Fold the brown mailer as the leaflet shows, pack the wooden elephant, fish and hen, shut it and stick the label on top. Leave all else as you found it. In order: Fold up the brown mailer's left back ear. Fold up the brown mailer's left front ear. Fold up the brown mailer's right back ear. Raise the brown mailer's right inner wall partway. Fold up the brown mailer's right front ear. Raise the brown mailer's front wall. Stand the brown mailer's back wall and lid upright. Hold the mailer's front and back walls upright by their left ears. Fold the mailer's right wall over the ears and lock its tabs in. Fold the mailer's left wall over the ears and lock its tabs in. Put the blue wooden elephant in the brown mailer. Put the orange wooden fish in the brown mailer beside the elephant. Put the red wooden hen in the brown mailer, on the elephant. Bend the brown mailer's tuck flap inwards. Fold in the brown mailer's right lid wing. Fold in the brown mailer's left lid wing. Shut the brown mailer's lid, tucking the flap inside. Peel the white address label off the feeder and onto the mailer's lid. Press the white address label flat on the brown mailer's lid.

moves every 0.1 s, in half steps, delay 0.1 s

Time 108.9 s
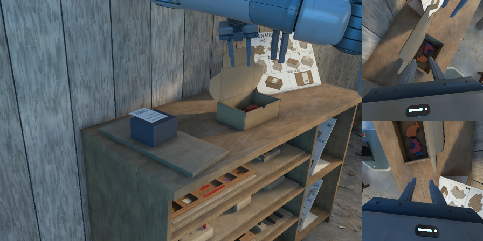C524 R601595619500600500458500591044e685530610 L556585574525588540594487469044e492517473

R449486518502462500500 L429422520539574499500
R449486520502462500500 L443450554533562499500
R451488519500462500500 L463480572526550498500
R464490514500472500500 L483500559516532498500
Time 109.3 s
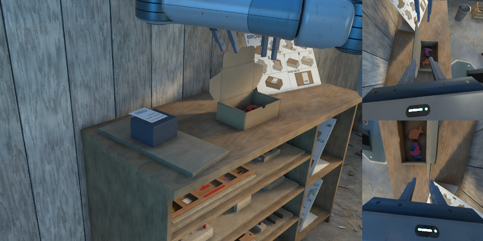C524 R593594622500600500442500582044e678530609 L546575576541580544577495436044e489524466

L496504536510516500500
hold
hold
hold
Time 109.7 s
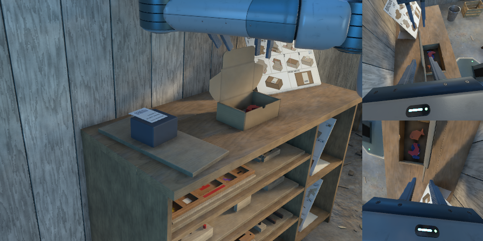C524 R589593624501600500433501574044e673529608 L544575583548576543567500426044e491528471

hold
hold
hold
R502498500 L502498500
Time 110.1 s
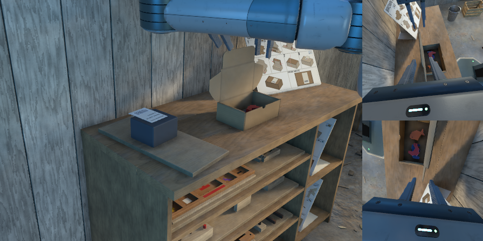C524 R589593624500600500433500574044e673529608 L544575583548576543567500426044e491528471

R504498501 L504496501
hold
hold
R502500500
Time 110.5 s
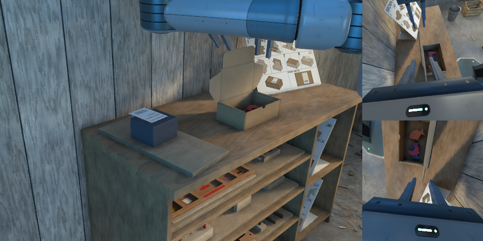C524 R589593624500600500433500574044e673529608 L544575584548576544567500426044e491528472

hold
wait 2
R502522498500500500497 L522528514500500500497
R501546496500500500496e494522499 L540558530e518524545
R501566496e491532498 L553584543
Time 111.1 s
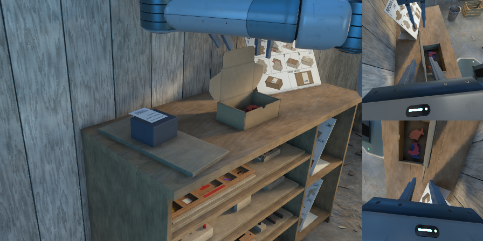C524 R589594624500600500433500574040e673530608 L546577585548576543567500426041e492530474

R502570498e493532497 L554586547
R502552498e493528497 L542564533500498502500
R502528498500498502460 L524534517500498502460
L511512504500498502460
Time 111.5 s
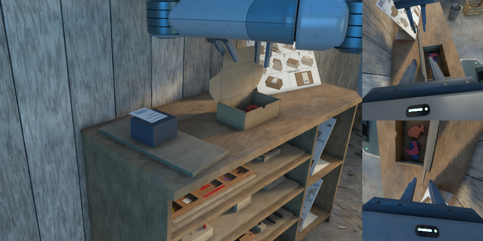C524 R589605624501600500433501574025e673534608 L553590592548577543567500426027e495534481

L505500497500500500488
L503500497500500500500
R500500498500500500500 L502500500503500503500
L503502497516500517500
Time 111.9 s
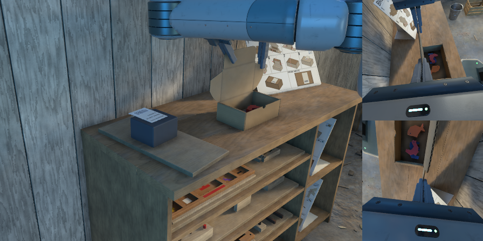C524 R589605624500600500432500573002e673535608 L554590592547577543567500426002e495534481

L505502495534500531500
L508504492544498541500
L510506490547500545500
L510506490547500545500e490506474
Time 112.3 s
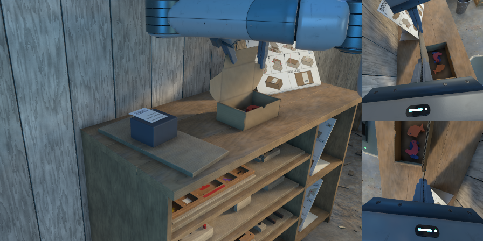C524 R589605624500600500432500574002e673535608 L554590591538575554566519428002e493533478

L510508491547500543500e495546477
L510510491547500545500e501590477
L509510494550500546500e506620474
L509510494552500548500
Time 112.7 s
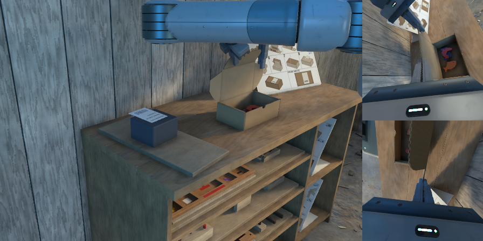C524 R589605624500600500432500573002e673535608 L556591589520565573557553437002e492538473

L507512496554502547500
L507512496554500549500
R503498497 L508512498554500549500
L507510496547500543500
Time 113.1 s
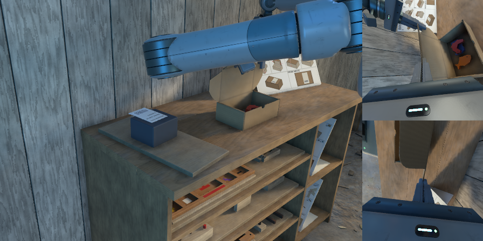C524 R588605624500600501432499574002e673535608 L557593588505544590539582457002e494559467

hold
L504502499510500510500
L502496502495500495500
L500494502484500485500
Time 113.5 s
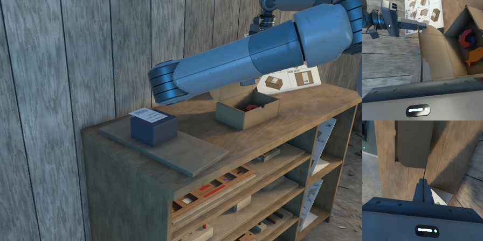C524 R589605624500600501432499574002e673535608 L557594588499527596523594474002e497571464

L500494502479498480500
L498492502476498477513
L498492502474498475500e485438522
L497492503471498474526
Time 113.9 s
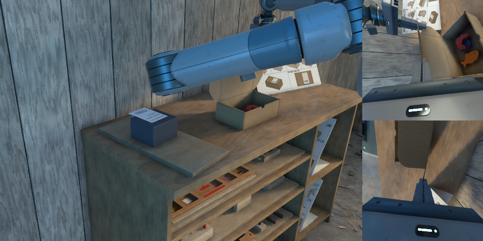C524 R589605624500600501432499574002e673535608 L557593588503538592533587463015e495562467

L498490500469500472500
L494478485469500472508
L488454458471500472500
L481436433471498474507
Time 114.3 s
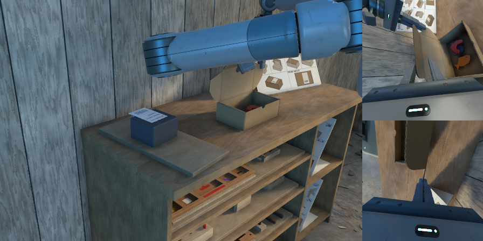C524 R589605624500600501432500573002e673535608 L556592588508550586544575451038e493554468

L471430418468496478500
L462442423459488483500
L453464437448478489500
L446486453437472496500
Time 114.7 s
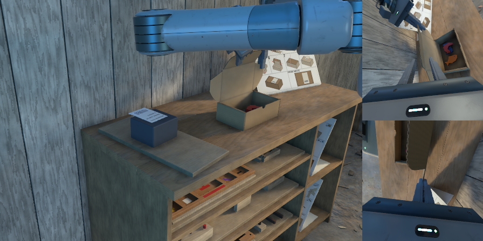C524 R589605624500600500432500573002e673535608 L552583577513563576555560441045e488538461

L443502466431468501500e520406569
L444518478425472505500e532418593
L446534490421482506500
L451546503419490506500
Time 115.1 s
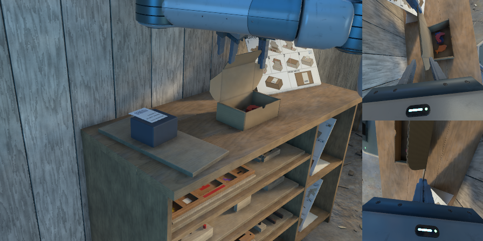C524 R589605624500600500432500573002e673535608 L543582571504586551565536434045e490523468

L456556512419496504500
L466550514429500504500
L479532509453500502500
L492514502
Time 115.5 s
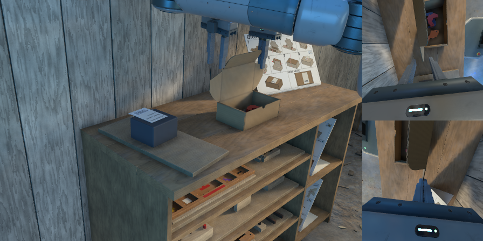C524 R589605624500600500432500573002e673535608 L534592573501600506568504426045e501519492

hold
R501498496
hold
hold
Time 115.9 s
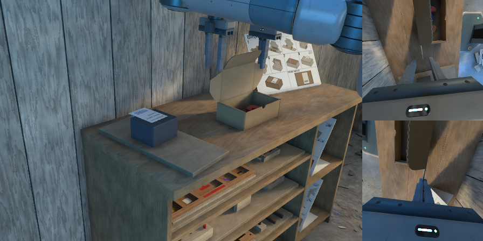C524 R589605624500600501432500574002e673535608 L534593573500600500568500426045e502519494

L502524500500500502497
L502548498500500500495
R503498495 L501568496
L501570496500500500500e501538506
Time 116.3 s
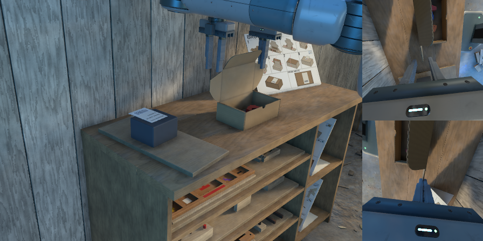C524 R589605624500600500432500574002e673535608 L534596573500600500568500426040e502521494

L502550498
L503528497500500502460
hold
hold
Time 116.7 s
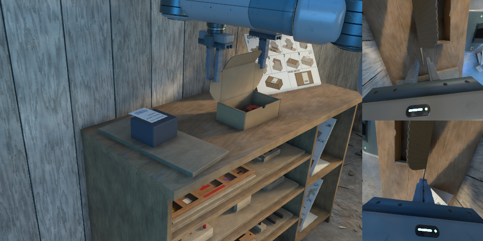C524 R589605624500600501432500574002e673534608 L534605573500600500568500426002e502525495

hold
R503498497500504500500 L502500498500496500500
R506498490500522500500 L508500492500478500500
R512498483500546500500 L515500486500456500500
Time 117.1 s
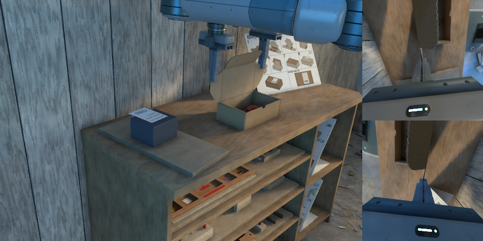C524 R589605624500600501433500574002e673534608 L534605573500600500569500427002e502525495

R515498476500562500500 L523500483500438500500
R514498472500570500500 L527500484500428500500e503498503
R512498471498572500500 L529500485500426500500
R509498469498574500500 L530500487500424498500
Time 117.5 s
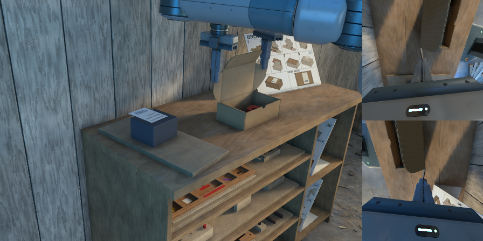C524 R591605621500600501456499590002e676535609 L537605571499600500586501448002e502525494

R505498468498574500500 L531500491500424498500
R503498467498576500500e500502500 L532500495500424498500
R501498467500576500500 L532500497500424500500
R498498466500574500500 L533500499500424500500e512496518
